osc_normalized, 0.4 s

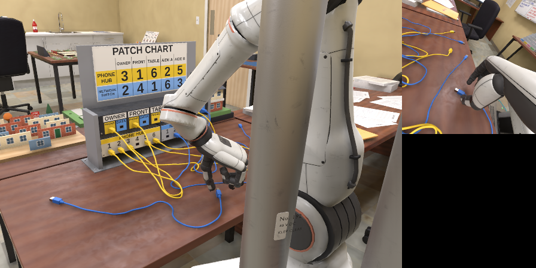R 445 16 47, 19 -2 -98, -11 -99 0, 22, tips 21 36 177, 22 97 178, 9 62 106, -14 57 94, -30 56 85. Base. Camera -304 305 508, 90 -26 -36, -27 -96 2

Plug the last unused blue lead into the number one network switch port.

[0.021, 0.015, -0.059, -0.003, 0.000, -0.118, 0.75, 0.001, 0.003, 0.000, 0.001, -0.005, 0.000, -0.006, -0.001, -0.003, 0.001, -0.001, -0.004, 0.001, 0.002, -0.004, 0.000, 0.000, 0.000]
